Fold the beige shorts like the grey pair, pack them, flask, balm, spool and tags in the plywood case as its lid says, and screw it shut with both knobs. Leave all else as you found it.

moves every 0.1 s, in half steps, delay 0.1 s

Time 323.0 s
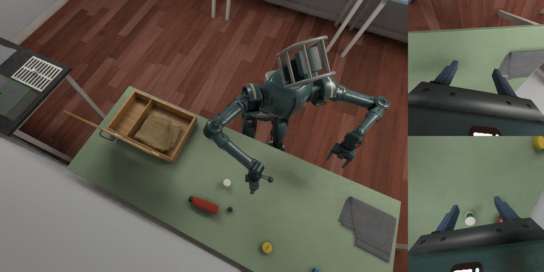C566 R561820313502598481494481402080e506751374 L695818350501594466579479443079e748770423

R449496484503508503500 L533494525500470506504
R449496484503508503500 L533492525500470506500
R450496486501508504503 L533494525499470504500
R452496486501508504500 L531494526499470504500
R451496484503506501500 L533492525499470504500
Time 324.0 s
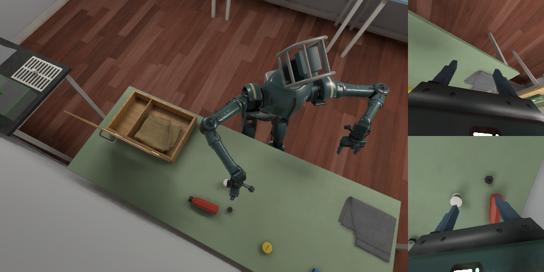C566 R534817304497599485480485403083e501752379 L714814364511594468599487497083e751766445

R453498483503506501500 L531494526499470504500
R453496483503508501500 L533494525499470504500
R453494483502508499500 L533492525499468504500
R452496481502508499500 L532492528499468504500
R452496481502508499500 L532494528499470504500
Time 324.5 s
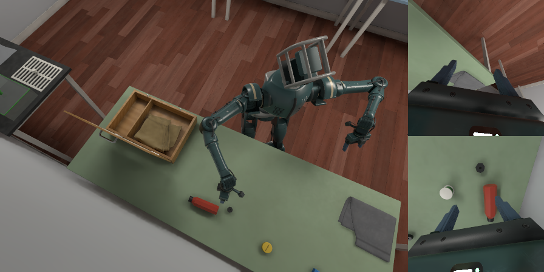C566 R520816300497599488473487405083e502753378 L722812371516594470596492527086e750765454

R454496481502506499500 L533494525500470506500
R454496481502506499503 L533494525498470507500
R454496481503508501500 L533494525497470505500
R454496481503508501500 L532494528499470504503e494502529
R459496482502506499500 L529494526499472504500
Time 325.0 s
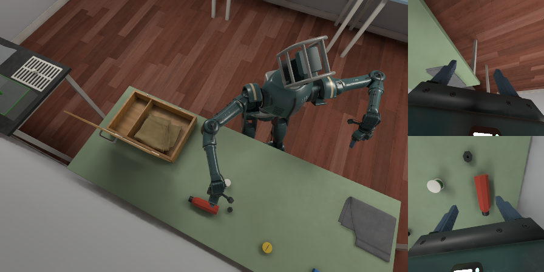C566 R507815295496599491466490406086e505755374 L731811379519595474585497553086e748764463

R461498483502506499500 L526494523499474504500
R469498487502504499500 L521496519501480502500
R479500492 L514498512501486502500
R490500495500502500500 L508498506
L503498501500498500500
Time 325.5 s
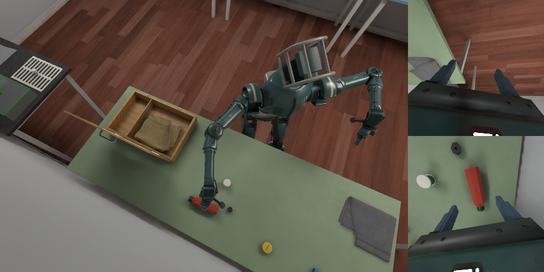C566 R499815291497600492462492408086e509756370 L737810384521595478573500569089e747763468

hold
hold
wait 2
R498500501 L500502500
hold
hold
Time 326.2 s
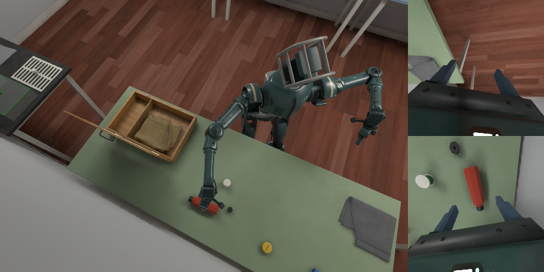C566 R499815291497600492462492408086e509756370 L737810384521595478573500569089e747763468

L498500501
hold
L500500500
R500502500 L500504500
R500514500e502508499 L500516500e500518500
R500530500e502526499 L500530500e500536500
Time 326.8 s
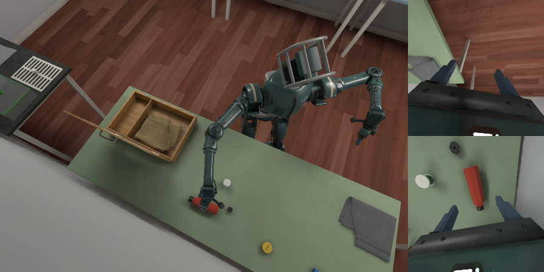C566 R499815291497600492462492408086e509757370 L737810384521595478573500569089e747765468

R500544500e500542500 L499542498e500544500
R500552500e500548500 L500552500e500544500
R500554500e500548500 L500554500e501544502
R500548500e500544500 L500548500e501544502
R500542500e500542500 L500540500e500542500
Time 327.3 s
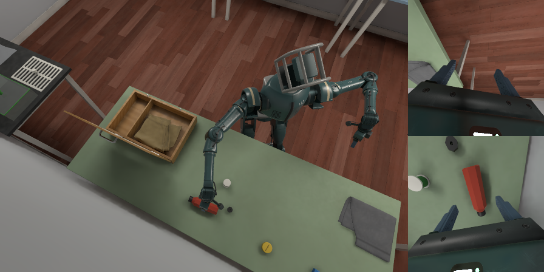C566 R499829291497600492462492408086e509769370 L737824384521595478573500569089e747777468

R500540500e500542500 L500540500e500542500
R500540500e500542500 L500540500e500542500
R500536500e500540500 L500536500e500542500
R500524500e500532500 L500524500e500538500
L500510500
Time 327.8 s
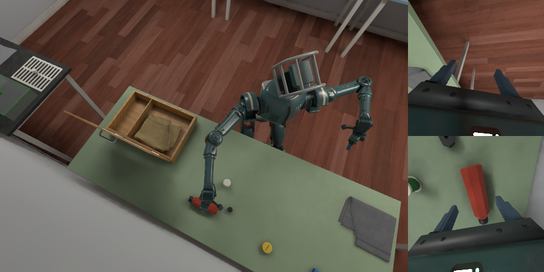C566 R499839291497600492462492408086e509780370 L737834384521595478573500569089e747788468

hold
hold
hold
hold
R500510500
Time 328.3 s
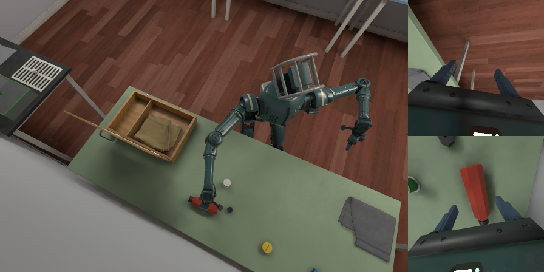C566 R499840291497600492462492408086e509780370 L737835384521595478573500569089e747788468

R497520499
R495532497
R497542497500500500497
R497548497
R495550497
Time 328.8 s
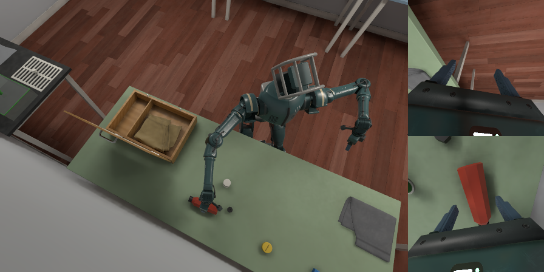C566 R498847291497600492462492408083e510785369 L737835384521595478573500569089e747788468

R494548495
R494544495
R496534499
R497524499
hold
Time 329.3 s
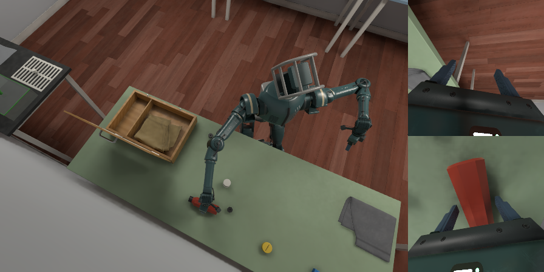C566 R497859290497600492462492408083e512790367 L737835384521595478573500569089e747788468

hold
R500500500
hold
R500502500500500500493
hold
R500500500
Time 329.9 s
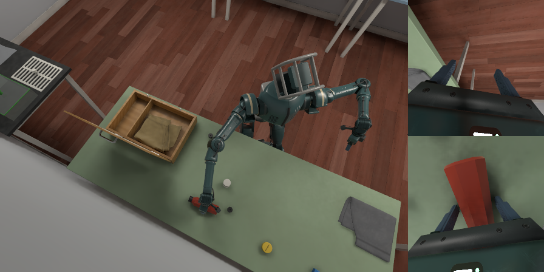C566 R497860290497600492462492408076e512790367 L737835384521595478573500569089e747788468

R500500500500500500493
hold
R500500500500500500493
hold
R500500500500500500493
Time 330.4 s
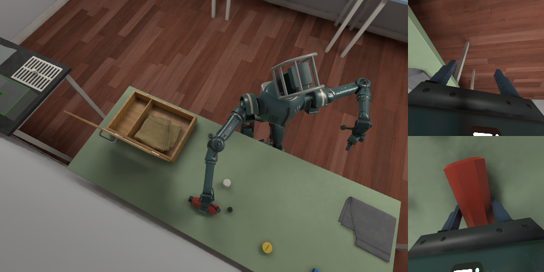C566 R497860290497600492462492408062e512790367 L737835384521595478573500569089e747788468

hold
R500500500500500500493
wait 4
R501484502
R501464502
R501442504
